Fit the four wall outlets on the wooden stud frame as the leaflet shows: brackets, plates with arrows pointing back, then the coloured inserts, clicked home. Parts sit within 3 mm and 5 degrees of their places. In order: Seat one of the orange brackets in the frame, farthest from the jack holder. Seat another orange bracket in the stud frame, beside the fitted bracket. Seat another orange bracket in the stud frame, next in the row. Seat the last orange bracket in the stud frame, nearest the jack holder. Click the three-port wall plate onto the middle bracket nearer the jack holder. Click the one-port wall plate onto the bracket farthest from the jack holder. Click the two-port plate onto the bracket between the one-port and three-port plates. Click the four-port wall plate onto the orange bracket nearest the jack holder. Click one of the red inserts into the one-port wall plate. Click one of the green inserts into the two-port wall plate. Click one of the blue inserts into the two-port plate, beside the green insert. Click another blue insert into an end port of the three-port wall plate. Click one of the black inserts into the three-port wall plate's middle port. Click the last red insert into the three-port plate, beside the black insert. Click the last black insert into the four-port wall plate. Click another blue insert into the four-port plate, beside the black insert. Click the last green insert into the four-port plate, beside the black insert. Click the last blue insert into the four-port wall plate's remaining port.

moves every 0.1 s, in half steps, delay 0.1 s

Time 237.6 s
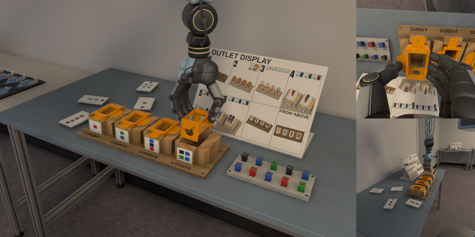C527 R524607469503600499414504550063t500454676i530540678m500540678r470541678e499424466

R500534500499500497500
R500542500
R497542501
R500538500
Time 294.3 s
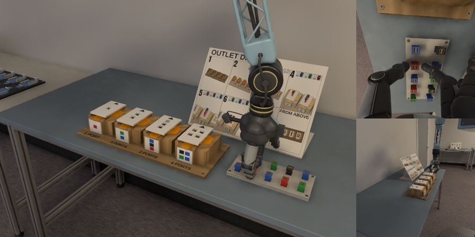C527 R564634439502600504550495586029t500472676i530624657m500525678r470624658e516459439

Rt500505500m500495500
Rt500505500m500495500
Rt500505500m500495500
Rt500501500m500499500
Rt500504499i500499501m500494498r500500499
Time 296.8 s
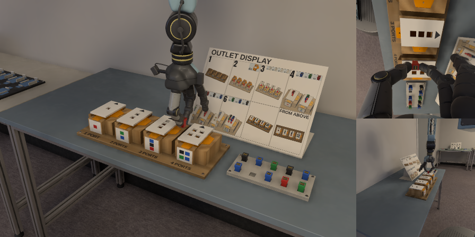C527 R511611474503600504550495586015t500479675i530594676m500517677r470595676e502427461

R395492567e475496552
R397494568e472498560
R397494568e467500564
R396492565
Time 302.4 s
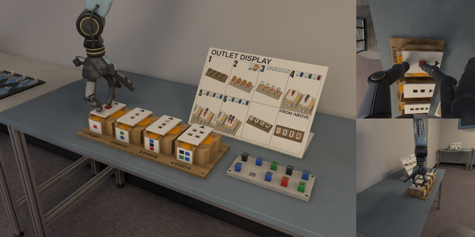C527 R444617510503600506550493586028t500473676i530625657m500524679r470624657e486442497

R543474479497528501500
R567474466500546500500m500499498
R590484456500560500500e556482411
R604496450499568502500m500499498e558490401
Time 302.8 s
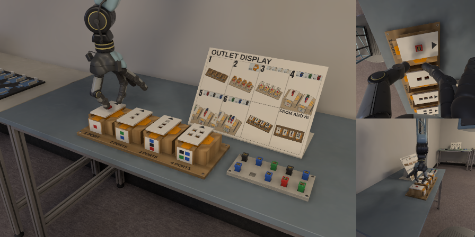C527 R456612504504600504571494570030t500473676i530625657m500526680r470624657e490436489

R611500449500572500500e551492402
R613500450500574500500e545492406
R612500447500574500500
R612502447500574500500
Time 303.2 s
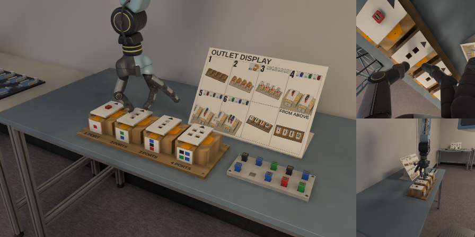C527 R480612493505600501597495522029t500473676i530625657m500525678r470624657e502434468

R612504447500574500500e518492440
R613502450501574498500e513490449
R608500450499570497500e508492464
R599500454498564499500e508494469
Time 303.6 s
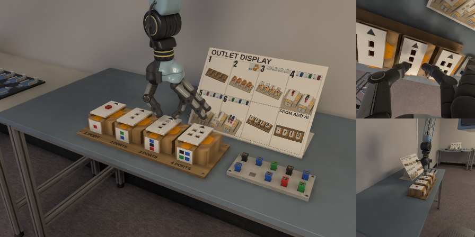C527 R504613482505600499594495467029t500473676i530625657m500525678r470624657e506432455

R593502458500560500500
R599502454500564500500
R609502448500570500500
R612506447501574498500
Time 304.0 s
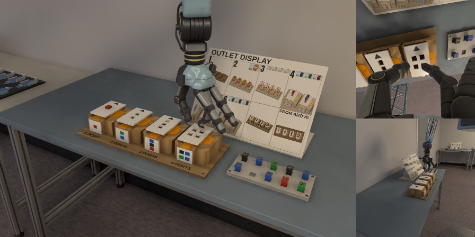C527 R525613472503600496567495426029t500473676i530625657m500525678r470624657e510433443

R611512449499574497500
R609520452498572499500
R610524451500570500500
R611528449501570498500
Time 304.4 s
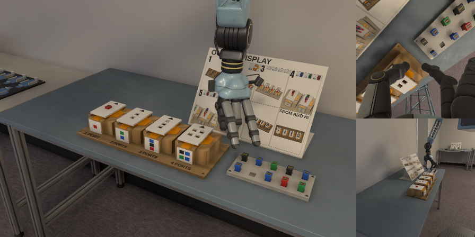C527 R550616461500600494518494402029t500473676i530625657m500525678r470624657e515443424

R608530450501570498500e510564469
R599532454499566497500e509568482
R590534459499560497500e507572486
R568542468499544497500e503570493
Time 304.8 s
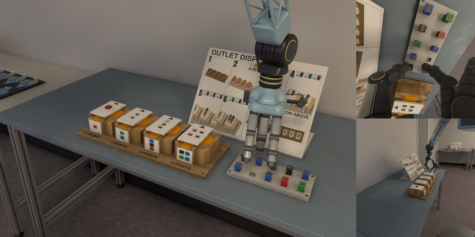C527 R572623450497600495467494406029t500473676i530625657m500525678r470624657e517459415

R545544479499528497500e503562504
R520542490499514497500e501548507
R506534496e499530506
R498526499e503518504
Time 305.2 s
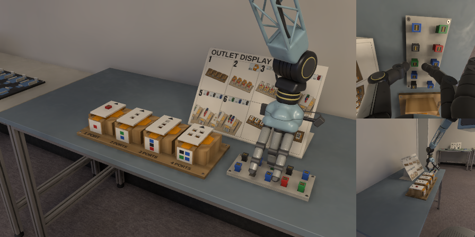C527 R581632446496600495449494414029t500473676i530625657m500525678r470624657e518473414

R502510501e500508504
Re499502502
R499502502
hold
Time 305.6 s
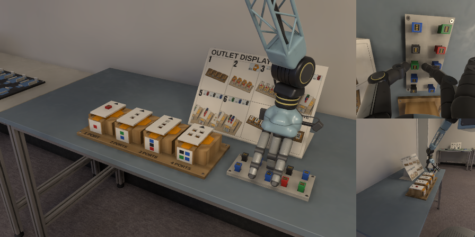C527 R581634446497600495450494414029t500473676i530625657m500525678r470624657e518476414

hold
Rt500503500m500496499
Rt500504500m500494499
Rt500504500m500495500
Rt500504500m500496500
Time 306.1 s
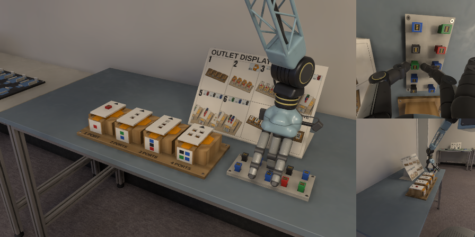C527 R581634446497600495450494414023t500475676i530625657m500521678r470624657e518476415

Rt500504500m500496500
Rt500499500m500499500
Rt500503499i500499501m500494498r500498502
Rt500506498i500495504m500489496r500495504
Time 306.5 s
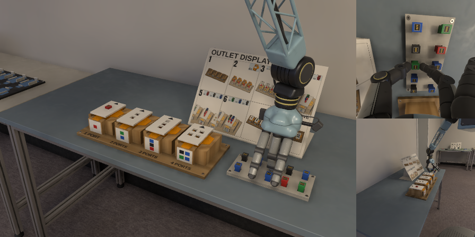C527 R581634446497600495450494414019t500477676i530625657m500519678r470624657e518476415

Rt500509497i500491508m500486495r500492506
Rm500488496r500492506
R500498500t500510497i500492506m500488496r500492506
R500492500i500492506r500492505
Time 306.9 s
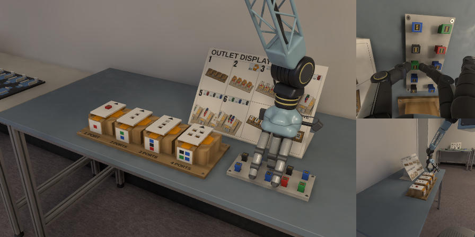C527 R581634446497600495450494414015t500478675i530616664m500517677r470616663e518476415

R499482502t500509497i500492505m500487495r500492505
R497468501500498500500i500493505r500492505
R488456506500490500500
R471450515500476500500i500496502r500494504
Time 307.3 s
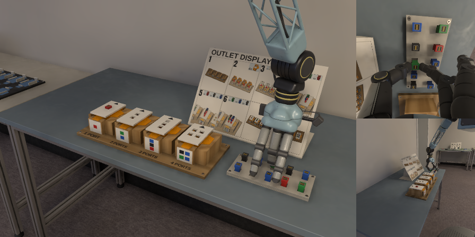C527 R580629446498600495451495413015t500479675i530608670m500517678r470606670e518472414

R447454528500456500500i500501499r500494504e496428505
R426460540502436501500i500501499r500493504e494426513
R408468549501424503500i500497501r500492504e493434519
R399472554499416502500
